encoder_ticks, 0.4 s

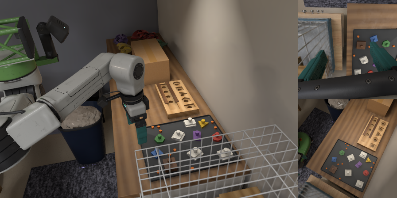R joints 96 103 -72 128 111 -96 35, 650 -256 341, 0 0 -100, 0 100 0, 94. Torso joints 419. Base. Camera 512 -810 852, 26 78 -57, 93 -37 -7
3143,3218,1230,3506,3315,958,2447,94,419,0,0,2048

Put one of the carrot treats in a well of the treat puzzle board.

3143,3218,1229,3505,3314,958,2446,94,419,66,27,2085
